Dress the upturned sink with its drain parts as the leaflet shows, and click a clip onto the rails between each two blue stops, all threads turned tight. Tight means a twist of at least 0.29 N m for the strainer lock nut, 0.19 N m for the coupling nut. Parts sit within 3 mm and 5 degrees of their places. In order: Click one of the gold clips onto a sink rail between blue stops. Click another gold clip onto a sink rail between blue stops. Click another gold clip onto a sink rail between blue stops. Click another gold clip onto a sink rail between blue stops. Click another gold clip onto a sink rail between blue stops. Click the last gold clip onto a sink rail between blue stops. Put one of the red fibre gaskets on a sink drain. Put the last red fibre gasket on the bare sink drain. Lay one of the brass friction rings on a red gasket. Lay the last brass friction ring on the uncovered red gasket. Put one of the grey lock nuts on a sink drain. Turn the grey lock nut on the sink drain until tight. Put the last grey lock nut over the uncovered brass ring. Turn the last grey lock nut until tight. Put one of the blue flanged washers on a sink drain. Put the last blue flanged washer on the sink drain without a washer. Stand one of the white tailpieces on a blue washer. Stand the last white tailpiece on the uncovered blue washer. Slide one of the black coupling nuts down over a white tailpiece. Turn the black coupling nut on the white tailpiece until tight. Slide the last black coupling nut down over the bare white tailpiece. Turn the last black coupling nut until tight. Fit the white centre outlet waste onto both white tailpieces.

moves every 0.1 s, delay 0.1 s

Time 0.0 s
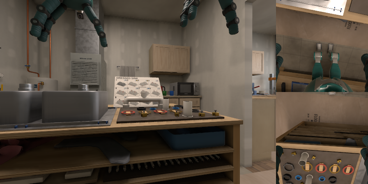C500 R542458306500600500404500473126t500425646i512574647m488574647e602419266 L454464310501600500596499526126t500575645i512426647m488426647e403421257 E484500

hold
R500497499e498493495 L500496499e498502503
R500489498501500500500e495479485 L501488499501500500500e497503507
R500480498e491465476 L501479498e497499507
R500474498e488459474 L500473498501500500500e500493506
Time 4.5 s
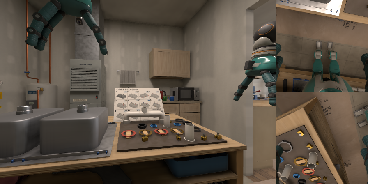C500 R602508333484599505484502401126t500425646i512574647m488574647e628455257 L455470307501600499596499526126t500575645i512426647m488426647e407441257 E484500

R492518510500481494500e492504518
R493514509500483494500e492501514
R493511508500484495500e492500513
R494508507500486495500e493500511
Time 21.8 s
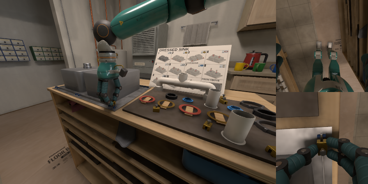C520 R470540337500600500449500414012t500486644i512515646m488515646e540456335 L419461275501600500570499571126t500575645i512426647m488426647e403432208 E454520

R500504500
hold
R500501500
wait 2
R500503500t500511496i500490497m500491497
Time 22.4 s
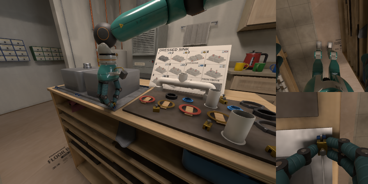C520 R470542337500600500449501414012t500486644i512515646m488515646e540457335 L419461275501600500570499571126t500575645i512426647m488426647e403432208 E454520

R500505500499500500500t500522489i500481492m500481492
R500507500t500533479i500472486m500472486
R500509500t500534478i500472485m500472485
R500511499t500532479i500473486m500473486
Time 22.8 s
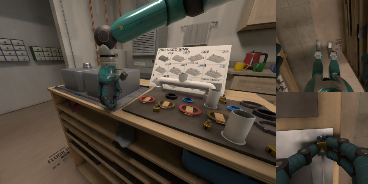C520 R470543337500600500448500414010t500487644i512513646m488513646e540458335 L419461275501600500570499571126t500575645i512426647m488426647e403432208 E454520

R501513499500500500500
R500513499t500534478i500472486m500472486
Rt500536475i500470484m500470484
R501508499t500539472i500468482m500468482
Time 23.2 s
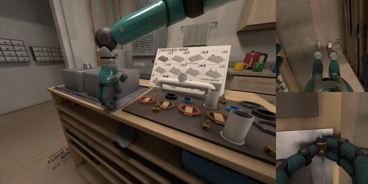C520 R470544337499600500448500414009t500487644i512513645m488513645e539458336 L419461275501600500570499571126t500575645i512426647m488426647e403432208 E454520

R501503499t500539471m500467481
R500499499i500467481
R500496499
R500495499
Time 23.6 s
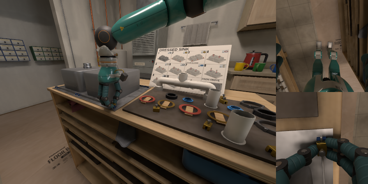C520 R471543337500600500448500414009t500487644i512513645m488513645e540458336 L419461275501600500570499571126t500575645i512426647m488426647e403432208 E454520

hold
hold
Rt500538472i500468481m500468481
Rt500531481i500475487m500475487
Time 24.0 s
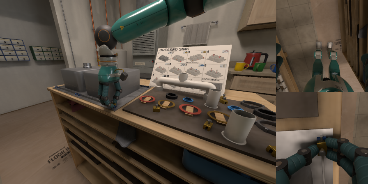C520 R471543337500600500448500414009t500487644i512513646m488513645e540458335 L419461275501600500570499571126t500575645i512426647m488426647e403431208 E454520

R500497499t500511495i500491497m500491497
R500498499t500499500i500501500m500501500
R500499499t500498500i500502500m500502500
Rt500498500i500503500m500503500
R500500500t500497500i500504500m500504500
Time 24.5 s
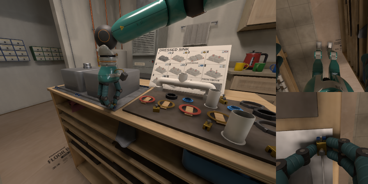C520 R470543337500600500448500414014t500484644i512515646m488515646e540458335 L419461275501600500570499571126t500575645i512426647m488426647e403432208 E454520

Rt500494500i500506500m500506500
Rt500494500
R500499500t500496501
R500497500
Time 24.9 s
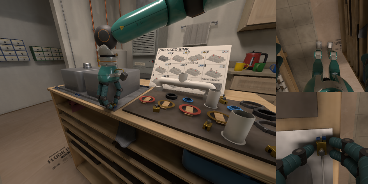C520 R470543337500600500448500414025t500478644i512520646m488520646e540458335 L419461275501600500570499571126t500575645i512426647m488426647e403432208 E454520

R500493500
R501487500i500501500
R503482500
R510477497500499500500
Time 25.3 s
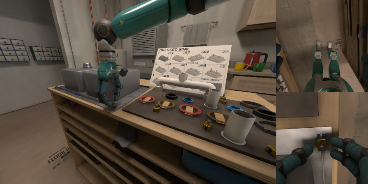C520 R471538337500600500448500414027t500477645i512521646m488521646e541456335 L419461275501600500570499571126t500575645i512426647m488426647e403432208 E454520

R519475494500497500500
R530477491500493500500
R541481488500490499500e540484495
R551488486500487499500e549487492
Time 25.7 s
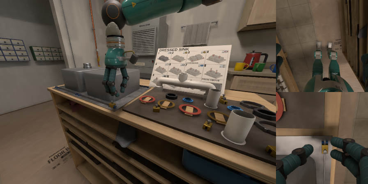C520 R481528333500600500455500411027t500477645i512522646m488521646e551451335 L419461275501600500570499571126t500575645i512426647m488426647e403432208 E454520

R556496484500485500500e555494489
R554505484500486500500e551499487
R548511486500488499500e542500485
R536513489500492499500
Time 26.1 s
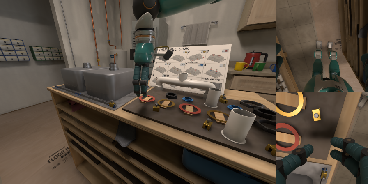C520 R504527326499600500475500403027t500477645i512522646m488521646e573446330 L419460275501600500570499571126t500575645i512426647m488426647e403432208 E454520

R525515492500495499500
R515515495
R505510499
R501505500
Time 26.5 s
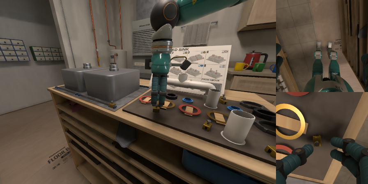C520 R514534323500600500481500402027t500477645i512522646m488521646e583448326 L419461275501600500570499571126t500575645i512426647m488426647e403432208 E454520

R500502500500500500500
R500500500
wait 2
R500501502
R500504503
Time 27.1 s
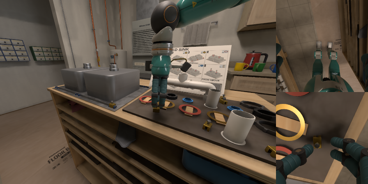C520 R514535323500600500481500402027t500477645i512522646m488521646e583448326 L419461275501600500570499571126t500575645i512426647m488426647e403432208 E454520

R500507504
R500510505499500501500
R500511504
R501511503
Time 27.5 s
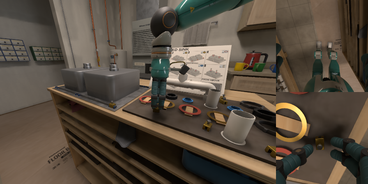C520 R514538325500600500481500402027t500477645i512522646m488521646e583449327 L419461275501600500570499571126t500575645i512426647m488426647e403432208 E454520

R500508501
R500504500
R500502500
hold
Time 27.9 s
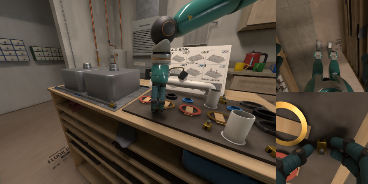C520 R514541325500600499481499402027t500477645i512522646m488521646e582450327 L419461275501600500570499571126t500575645i512426647m488426647e403432208 E454520

hold
hold
R499500500
R499501500t500504500i500497500m500497500
Rt500507500i500493500m500494500
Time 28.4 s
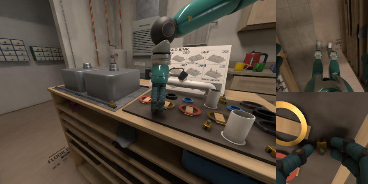C520 R514541325500600500481500402027t500477645i512522646m488521646e582451327 L419461275501600500570499571126t500575645i512426647m488426647e403432208 E454520

Rt500503499i500498500m500498500
Rt500502500i500498500m500499500
Rt500504500i500496500m500496500
Rt500503501
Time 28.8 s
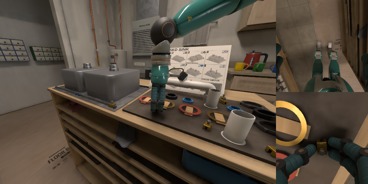C520 R514542326500600500481500402019t500482645i512518646m488518646e581451327 L419461275501600500570499571126t500575645i512426647m488426647e403432208 E454520

Rt500504500
Rt500501500i500501500m500501500
Rt500504498i500498499m500499499
Rt500507497i500496498m500496498
Rt500508497i500493498m500494498
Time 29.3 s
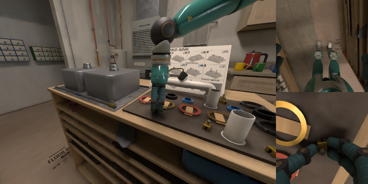C520 R514542326500600500481500402014t500485645i512516646m488516646e581451327 L419461275501600500570499571126t500575645i512426647m488426647e403432208 E454520

Rm500494498
hold
hold
R500498501t500506498i500495498
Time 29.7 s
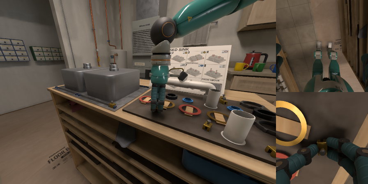C520 R514542326500600500481500402012t500486645i512515646m488515646e581451327 L419461275501600500570499571126t500575645i512426647m488426647e403432208 E454520

R499494501t500505498m500495499
R497489501m500496499
R494485501i500496499
R487479504500501500500t500505498
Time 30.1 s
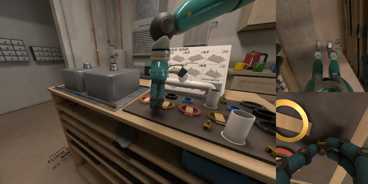C520 R513538326500600500481499402012t500486645i512515646m488515646e582450327 L419461275501600500570499571126t500575645i512426647m488426647e403432208 E454520

R478473507501502499500t500504498i500497499
R469470510501503499500
R460469512500504500500e467491509
R454469514501506500500
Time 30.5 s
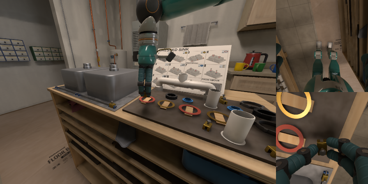C520 R502526330500600500477500403012t500485645i512515646m488515646e576448329 L419461275501600500570499571126t500575645i512426647m488426647e403432208 E454520

R451471515501507499500t500504499m500497499
R449473515501508499500
R448476515501509499500
R447479516502509500500
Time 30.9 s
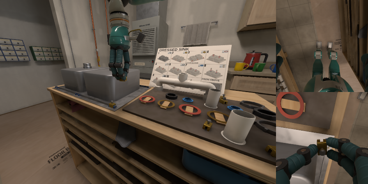C520 R480513336501600501467502406013t500485645i512515646m488515646e556444333 L419461275501600500570499571126t500575645i512426647m488426647e403432208 E454520

R446482516502509500500e446496495
R446485516502508500500e444497491
R447489516502507500500
R455493514501506500500
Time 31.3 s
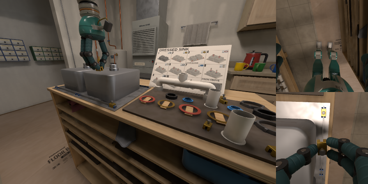C520 R457505344503600503455504411013t500485645i512515646m488515646e532443331 L419461275501600500570499571126t500575645i512426647m488426647e403432208 E454520

R464495512501504500500
R475497509501503500500
R484499506
R493500504
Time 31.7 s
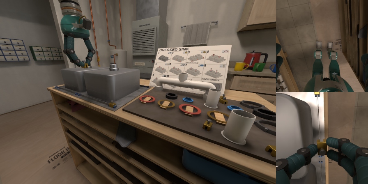C520 R442503348504600504450505414013t500485645i512515646m488515646e513446325 L419461275501600500570499571126t500575645i512426647m488426647e403432208 E454520

R498501502501500501500
hold
R501500500
hold
